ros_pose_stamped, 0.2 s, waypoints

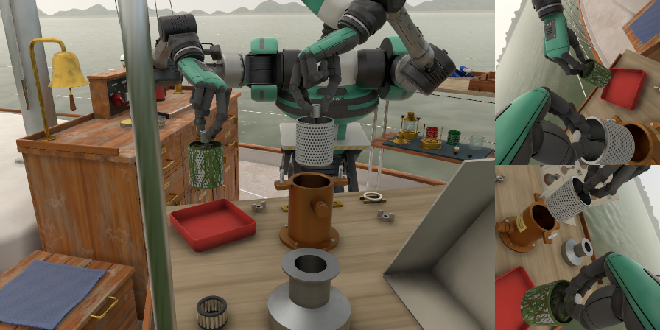R 577 -319 1097, 27 -15 -95, 61 79 5, 8, tips 16 36 124, 24 56 125, 6 62 125, -10 43 56, -22 42 51. L 605 -117 1150, 27 -5 -96, -1 100 -5, 8, tips 15 -32 124, 24 -52 125, 7 -59 125, -10 -43 56, -22 -42 51. Base. Camera 1340 -216 1309, -94 -3 -35, -3 100 -1
right_pose: {position: {x: 0.5769, y: -0.3191, z: 1.0968}, orientation: {x: 0.324, y: 0.933, z: -0.028, w: 0.153}}
right_gripper: {position: 0.0082}
right_thumb: {thumb_x: 0.0155, thumb_y: 0.0358, thumb_z: 0.1244}
right_index: {index_x: 0.0242, index_y: 0.0560, index_z: 0.1253}
right_middle: {middle_x: 0.0064, middle_y: 0.0619, middle_z: 0.1255}
right_ring: {ring_x: -0.0104, ring_y: 0.0431, ring_z: 0.0557}
right_little: {little_x: -0.0219, little_y: 0.0417, little_z: 0.0511}
left_pose: {position: {x: 0.6053, y: -0.1167, z: 1.1503}, orientation: {x: -0.008, y: 0.990, z: -0.026, w: 0.139}}
left_gripper: {position: 0.0083}
left_thumb: {thumb_x: 0.0153, thumb_y: -0.0323, thumb_z: 0.1240}
left_index: {index_x: 0.0242, index_y: -0.0524, index_z: 0.1251}
left_middle: {middle_x: 0.0069, middle_y: -0.0588, middle_z: 0.1254}
left_ring: {ring_x: -0.0099, ring_y: -0.0426, ring_z: 0.0560}
left_little: {little_x: -0.0217, little_y: -0.0417, little_z: 0.0509}
base: {forward: 0.0000, left: 0.0000, turn_left: 0.000}

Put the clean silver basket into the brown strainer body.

right_pose: {position: {x: 0.5756, y: -0.3177, z: 1.0828}, orientation: {x: 0.324, y: 0.933, z: -0.028, w: 0.153}}
right_gripper: {position: 0.0000}
right_thumb: {thumb_x: 0.0165, thumb_y: 0.0522, thumb_z: 0.1188}
right_index: {index_x: 0.0227, index_y: 0.0499, index_z: 0.1231}
right_middle: {middle_x: 0.0060, middle_y: 0.0516, middle_z: 0.1211}
right_ring: {ring_x: -0.0106, ring_y: 0.0428, ring_z: 0.0557}
right_little: {little_x: -0.0211, little_y: 0.0408, little_z: 0.0518}
left_pose: {position: {x: 0.6040, y: -0.1174, z: 1.1429}, orientation: {x: -0.009, y: 0.991, z: -0.026, w: 0.132}}
left_gripper: {position: 0.0000}
left_thumb: {thumb_x: 0.0165, thumb_y: -0.0482, thumb_z: 0.1191}
left_index: {index_x: 0.0221, index_y: -0.0457, index_z: 0.1223}
left_middle: {middle_x: 0.0061, middle_y: -0.0504, middle_z: 0.1215}
left_ring: {ring_x: -0.0100, ring_y: -0.0428, ring_z: 0.0558}
left_little: {little_x: -0.0214, little_y: -0.0416, little_z: 0.0511}
base: {forward: -0.0001, left: -0.0001, turn_left: 0.000}
